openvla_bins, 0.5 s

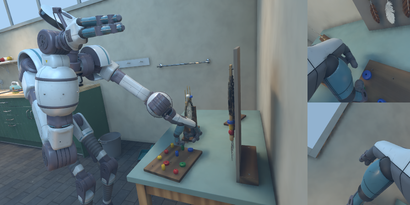R -109 -231 558, 98 -19 10, 16 32 -94, 119, tips 21 -14 152, 30 130 154, 6 130 155. L 171 204 937, 13 96 26, -95 19 -25, 22, tips 24 -29 133, 25 -88 135, 8 -54 93. Base. Camera 501, -13 -96 -25

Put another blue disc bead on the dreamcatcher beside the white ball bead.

128 128 128 128 128 128 255 128 128 128 128 128 128 128 128 128 135 152 126 127 128 127 47 128 128 128 128 128 128 128 128 128 128 128 128
